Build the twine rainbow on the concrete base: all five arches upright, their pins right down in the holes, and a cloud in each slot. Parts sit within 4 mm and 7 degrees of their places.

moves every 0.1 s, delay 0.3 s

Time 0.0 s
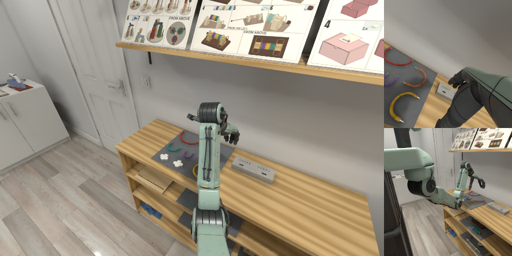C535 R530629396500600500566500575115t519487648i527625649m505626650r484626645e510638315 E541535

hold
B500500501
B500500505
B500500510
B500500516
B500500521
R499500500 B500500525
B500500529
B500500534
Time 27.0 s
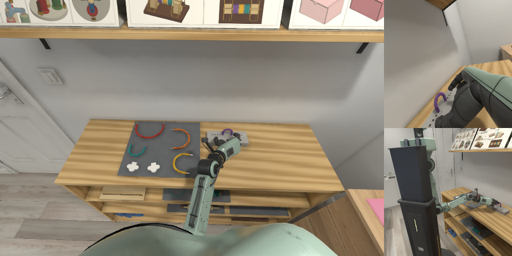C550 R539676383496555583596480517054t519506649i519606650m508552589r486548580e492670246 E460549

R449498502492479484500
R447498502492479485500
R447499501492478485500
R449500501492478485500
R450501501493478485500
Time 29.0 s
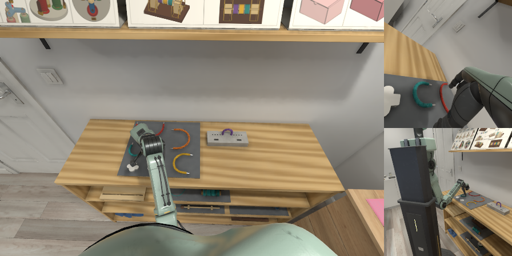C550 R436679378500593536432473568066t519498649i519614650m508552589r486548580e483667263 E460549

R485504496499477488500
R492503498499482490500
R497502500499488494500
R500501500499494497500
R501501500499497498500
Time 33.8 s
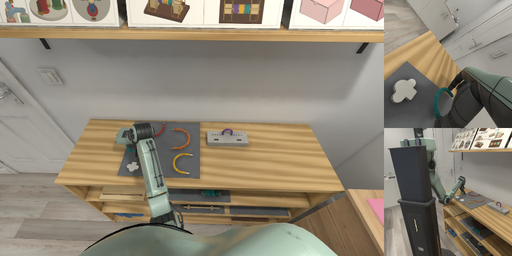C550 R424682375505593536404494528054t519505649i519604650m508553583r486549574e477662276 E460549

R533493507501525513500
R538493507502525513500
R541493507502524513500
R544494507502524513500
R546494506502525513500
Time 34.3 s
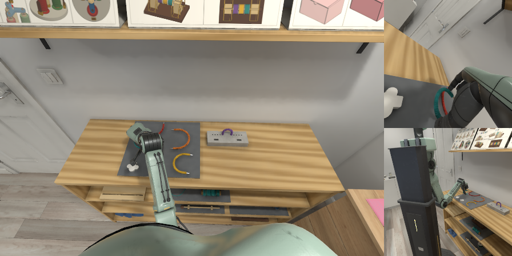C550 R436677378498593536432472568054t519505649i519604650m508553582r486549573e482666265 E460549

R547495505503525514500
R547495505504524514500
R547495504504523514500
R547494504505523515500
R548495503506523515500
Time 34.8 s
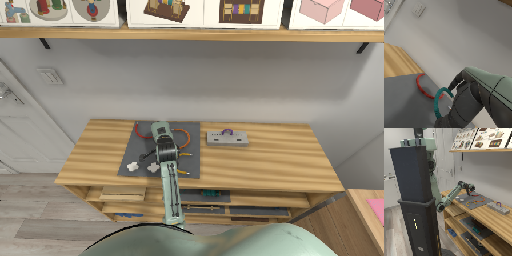C550 R460673382490590542480457588054t519505649i519604650m508553582r486549573e487669254 E460549

R548495502506523515500
R549496501506523515500
R551496501507523515500
R553497501508522516500
R554497500508522516500
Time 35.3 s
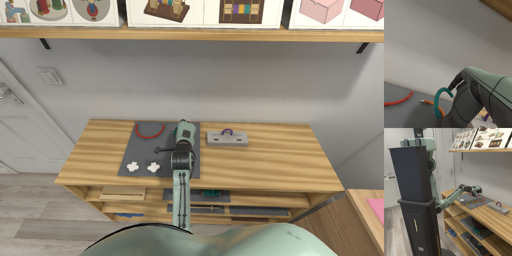C550 R487670384485582556532451581054t518505649i519604650m508553582r486549573e490670247 E460549

R554497499508522515500
R554498498509522515500
R553499498509522516500
R550499498510522516500
R545501499511521517500
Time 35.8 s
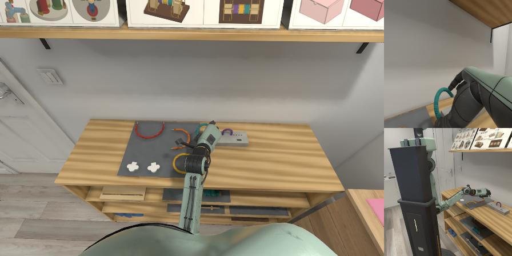C550 R516667385488568573575458551054t518505649i519604650m508553582r486549573e490670245 E460549

R538503501512519517500
R527507505513517517500
R515510509513514517500
R506514516508508511500
R502517521
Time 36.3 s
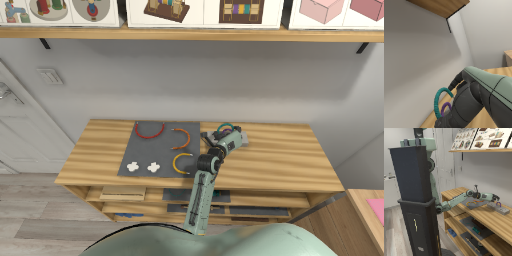C550 R542666385499548587598482511054t518505649i519604650m508553582r486549573e492669249 E460549

R501513517
R500508510499501500500
R500504504
R500502502
hold
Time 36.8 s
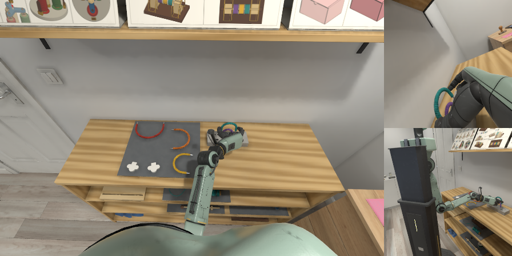C550 R547672393503537593600498497054t518505649i519604650m508553582r486549573e494668256 E460549

hold
hold
hold
hold
R500503500501500501500
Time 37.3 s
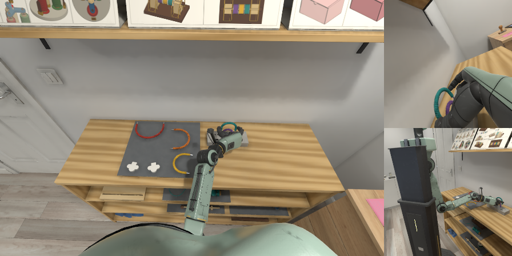C550 R547674394504538593600498496054t518505649i519604650m508553582r486549573e494668258 E460549

R500507500501499503500
R500509499
R500509499
R500508499
R500506500
R501504500
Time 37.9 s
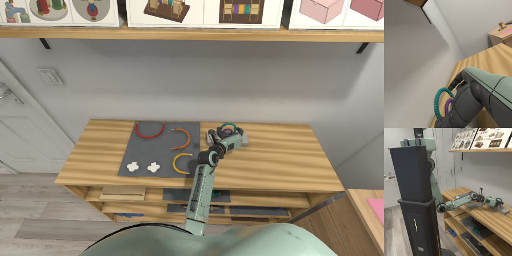C550 R547676394502537593600500497054t518505649i519604650m508553582r486549573e494668257 E460549

R500504500
R500504500
R500503500
hold
hold
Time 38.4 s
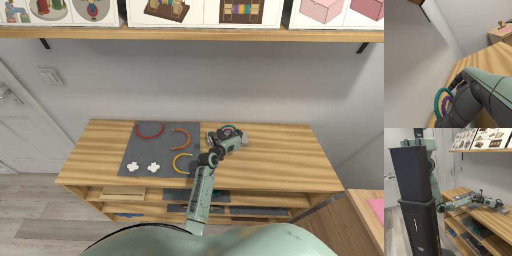C550 R547679394502537593600500497054t518505649i519604650m508553582r486549573e494668257 E460549

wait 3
R500504500
R500507500
R500507499
R500506499t500505500i501495500
R500504500t500502500i500498500
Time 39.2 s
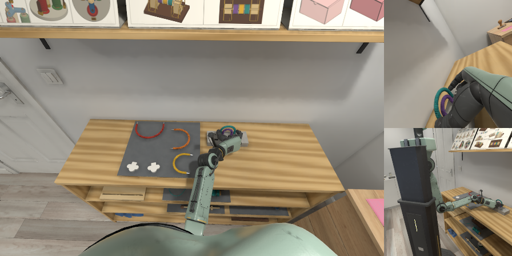C550 R547681394502537593600500497054t518505649i519604650m508553582r486549573e494668257 E460549

Rt500499500i500501500
hold
Rt499499500i500501500
Rt499499500i500501500
Rt500497500i500503500
Rt500494500i500508500m500500502r500500502
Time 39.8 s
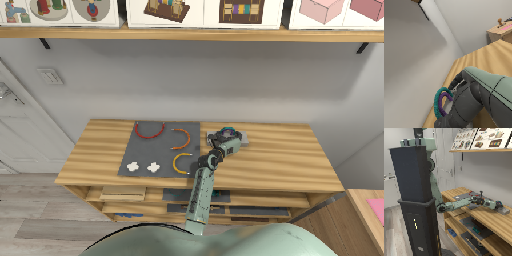C550 R547683394502537593600500497057t519503649i519606650m508553582r486549573e494668257 E460549

Rm500500505r500499504
Rt501498500m500500505r500499505
Rt501501500m500500504r500499504
hold
Rm500500502
Rr500500501
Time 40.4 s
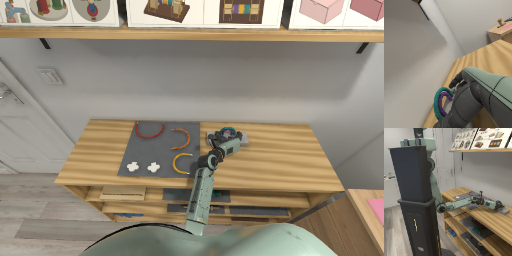C550 R547683394502537593600500497067t519497649i519614650m508552587r487548578e494668257 E460549

hold
R500499499
R500497494
R499495488
R499492480
R500489475501500500500
R500492483
hold
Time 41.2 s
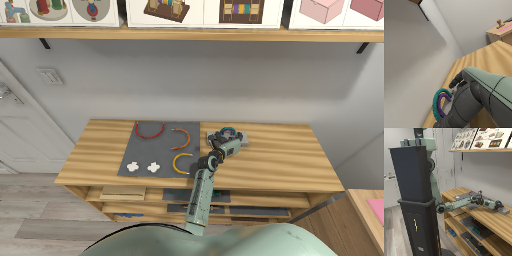C550 R547682392502537593600500497065t519499649i519614650m508552590r487548580e494669254 E460549

hold
hold
hold
hold
R500498499
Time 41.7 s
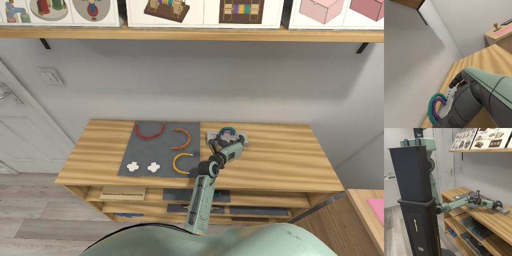C550 R547679385502536593600500497065t520498649i519614650m508552590r487548580e492669248 E460549

R500495500e500494500
R500489500e500487500
R500482500e500482500
R500478500e500480500
R500473500e500479501
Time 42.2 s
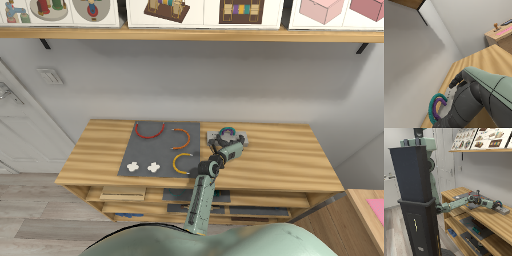C550 R547679385502536593600500497065t519498649i519614650m508552590r487548580e492669248 E460549

R500476500e500479500
R500479500e500479500
R500480500e500479500
R500479500e500479500
R500480500e500479500
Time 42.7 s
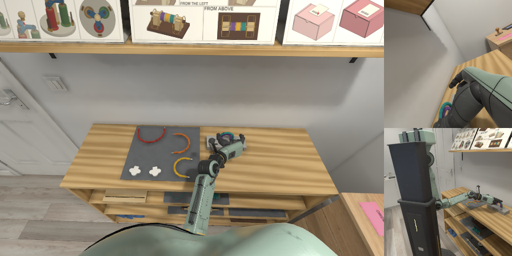C550 R547677385502536593600500497065t520498649i519614650m508552590r487548580e492669248 E460549

R500480500e500479500
R500479500e500479500
R500479500e500479500
R500480500e500479500
R499480500e500480500
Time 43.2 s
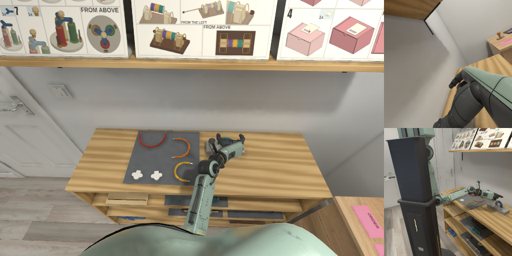C550 R547678385502536593600500497065t520498649i519614650m508552590r487548580e492669248 E460549

R499479500e500480500
R500480500e500480500
R500485500e500480500
R500491500e500484499
hold
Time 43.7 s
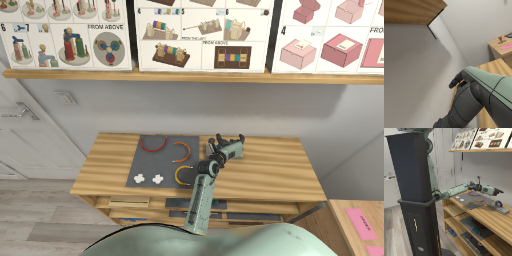C550 R546677385502536593600500497065t520498649i519614650m508552590r487548580e492669248 E460549

R500499499
hold
hold
hold
Rt500499500i500501500
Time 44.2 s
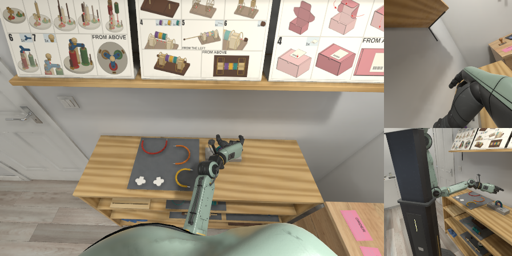C550 R547680385502536593600500497065t520498649i519614650m508552590r487548580e492669248 E460549

Rt500497500i500504500
Rt500493500i500507500
Rt500491499i500508499
Rt500492499i500506499
Rt500496499
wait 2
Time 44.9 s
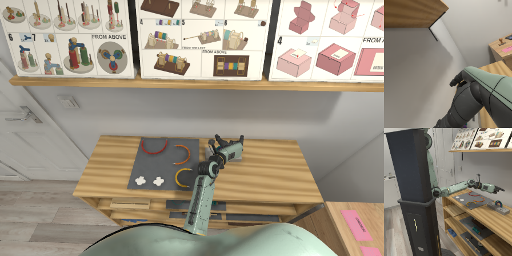C550 R547679385502536593600500497079t519490648i519623649m508552590r487548580e492669248 E460549

R498501500499500500500
R490507499495501501500
R479515498491502502500t500503501i500498501
R467525495486502502500t500507501i500494501
R457532493481502503500t500510501i500491501
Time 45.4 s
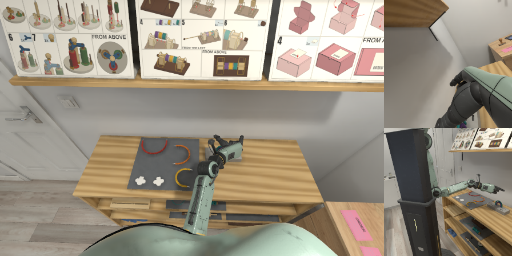C550 R546680385502538592600501497082t519487647i519623649m508552590r487548580e492669248 E460549

R452534492478503504500t500511501i500491500
R451533491478503504500i500491500
R451532489478502504500t500506500i500491500
R450531486477502503500i500490497
R450529484477502503500t500502498i500490491
